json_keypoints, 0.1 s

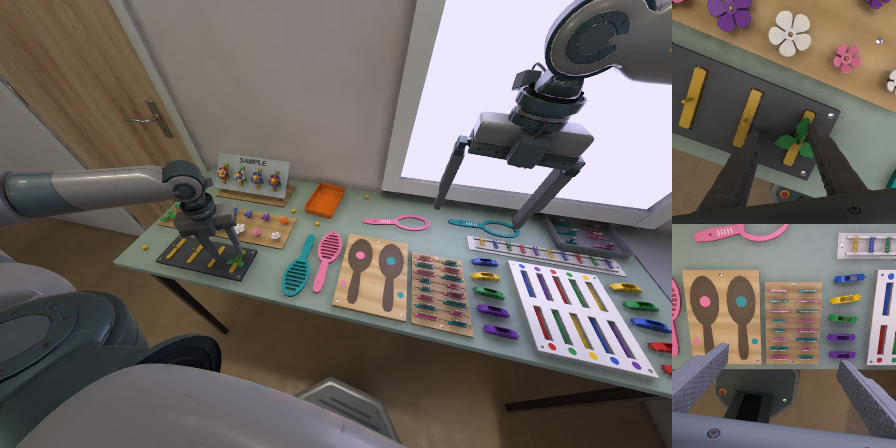R 511 -108 296, 0 0 -100, 0 -100 0, 128. L 374 474 43, 0 0 -100, 62 -78 0, 55. Base. Camera 129 30 593, 63 25 -74, 36 -93 0
{"right": {"points": [511.4, -108.1, 415.7, 511.2, -34.3, 295.6, 511.1, -182.3, 295.8]}, "left": {"points": [373.4, 474.2, 163.4, 397.5, 444.6, 43.6, 350.4, 503.5, 43.3]}, "base": [0.0, 0.0, 0.000]}

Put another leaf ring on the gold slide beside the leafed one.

{"right": {"points": [511.2, -108.0, 415.8, 511.1, -34.1, 295.8, 511.0, -182.1, 295.9]}, "left": {"points": [383.1, 532.3, 177.2, 409.3, 504.5, 57.4, 357.8, 559.6, 57.1]}, "base": [0.0, 0.2, 0.000]}
